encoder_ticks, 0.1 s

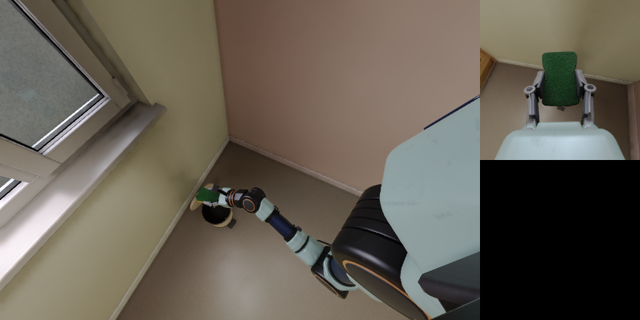R joints 59 -24 117 33 -47 138, 268 -260 995, 71 -40 -58, -49 -87 0, 50. Torso joints 528. Base. Camera 183 -60 1709, -12 -42 -90, -96 27 0
2714,1777,3375,2427,1515,3618,50,528,0,0,2048

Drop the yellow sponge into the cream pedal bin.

2714,1777,3375,2427,1514,3618,49,502,0,0,2048
